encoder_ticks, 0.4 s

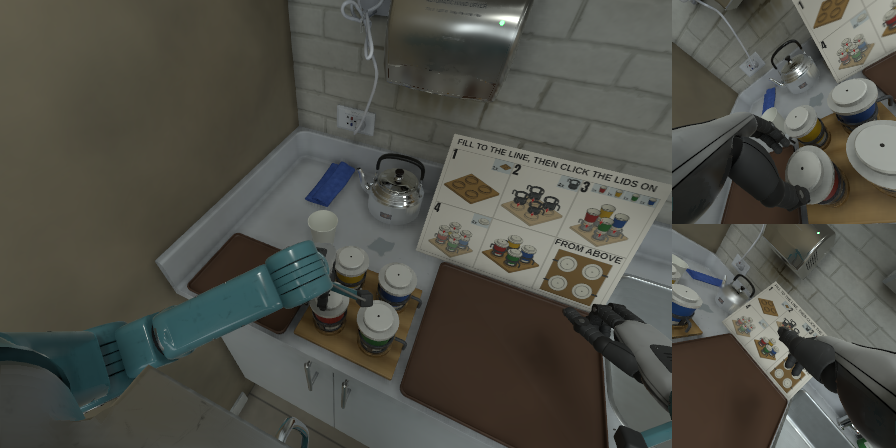R joints 47 69 -78 133 8 -55 75, 408 -228 203, 25 5 -97, 95 20 26, 0, tips 65 95 80, 23 80 105, 4 84 111. L joints 12 28 -37 124 -4 -95 63, 389 195 140, 1 -1 -100, -93 -36 -1, 61, tips 15 -8 124, 24 -85 125, 7 -85 125. Torso joints 520. Base. Head 25 47. Camera 91 33 676, 62 29 -73, 42 -91 0
2583,2828,1159,3560,2136,1420,2899,0,65,95,80,23,80,105,4,84,111,2180,2370,1622,3457,2006,963,2762,61,15,-8,124,24,-85,125,7,-85,125,520,0,0,2048,2331,2583

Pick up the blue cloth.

2583,2828,1159,3560,2136,1420,2899,0,65,95,80,23,80,105,4,84,111,2196,2422,1754,3485,2077,882,2760,60,15,-11,124,24,-83,125,7,-82,125,520,0,0,2048,2331,2583
